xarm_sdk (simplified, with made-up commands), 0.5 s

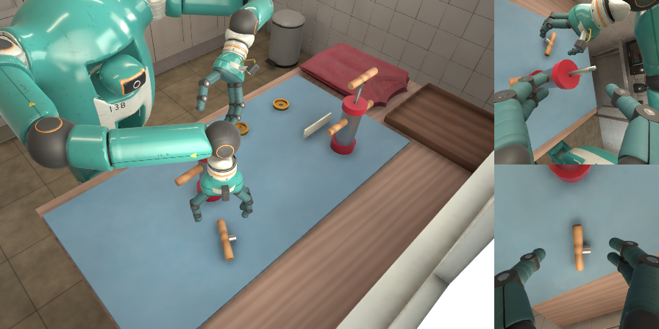R 571 -127 953, -1 -2 -100, 66 75 -2, 92, tips 0 -55 146, 12 54 147, -12 54 146. L 451 13 1100, 24 -79 -57, -34 -61 71, 84, tips 0 51 145, 12 -50 147, -12 -49 147. Base. Camera 893 -536 1683, -36 57 -73, 82 57 4
right.set_servo_cartesian([571.1, -127.1, 952.6, -178.9, 0.4, 138.5])
right.set_gripper_position(617)
right.move_thumb(0.0, -54.8, 145.5)
right.move_index(11.5, 54.1, 146.8)
right.move_middle(-11.5, 53.6, 146.4)
left.set_servo_cartesian([450.7, 12.6, 1100.4, 128.4, -24.6, -1.7])
left.set_gripper_position(567)
left.move_thumb(0.0, 51.4, 145.3)
left.move_index(11.5, -50.0, 146.9)
left.move_middle(-11.5, -49.5, 146.7)
base.move(0.0, 0.0, 0.0)

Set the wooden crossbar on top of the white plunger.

right.set_servo_cartesian([570.9, -127.0, 952.6, -178.9, 0.4, 138.5])
right.set_gripper_position(618)
right.move_thumb(0.0, -55.0, 145.5)
right.move_index(11.5, 54.7, 146.8)
right.move_middle(-11.5, 53.3, 146.4)
left.set_servo_cartesian([447.5, 21.9, 1060.5, 142.4, -68.6, -34.3])
left.set_gripper_position(569)
left.move_thumb(0.0, 51.7, 145.4)
left.move_index(11.5, -50.3, 146.9)
left.move_middle(-11.5, -49.8, 146.7)
base.move(-0.2, 0.0, 0.0)
